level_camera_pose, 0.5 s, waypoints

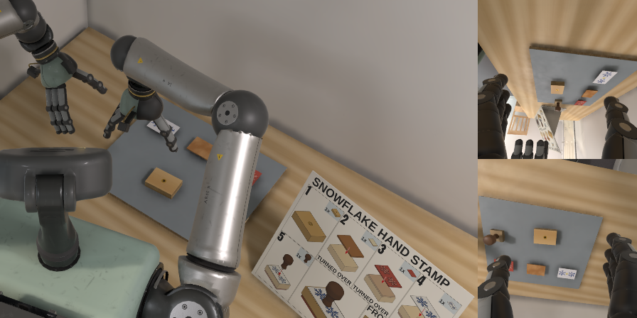R -73 1381 1143, 0 100 0, -95 0 32, 126, tips 0 -75 145, 23 74 147, 0 74 147, -23 74 147. L -221 1439 1265, 50 82 -27, 49 -1 87, 126, tips 0 76 145, 23 -74 147, 0 -74 147, -23 -74 147. Base. Camera 1603, 8 78 62, 99 -10 0
R482845536500600500405500532126t500500500i500500500m500500500r500500500 L445860566550582473549499587126t500500500i500500500m500500500r500500500 B500500500

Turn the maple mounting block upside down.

R488855538500600500405500532116t500509500i500491500m500491500r500491500 L451863564550582473549499587115t500490500i500510500m500510500r500510500
